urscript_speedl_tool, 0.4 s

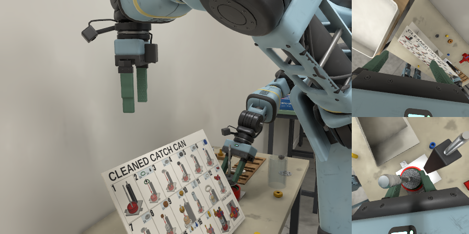R 177 436 1018, -41 85 -34, -64 0 77, 48. L -82 104 631, 0 100 0, 10 0 99, 110. Base. Camera 515, 0 21 98, 100 2 0

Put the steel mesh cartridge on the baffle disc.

speedl(in_tool([0.000, 0.000, 0.001, 0.00, 0.00, 0.00]), a=5) # right
rq_move(110) # right
speedl(in_tool([0.000, 0.000, 0.000, 0.00, 0.00, 0.00]), a=5) # left
rq_move(0) # left
set_base([0.000, 0.000, 0.000])
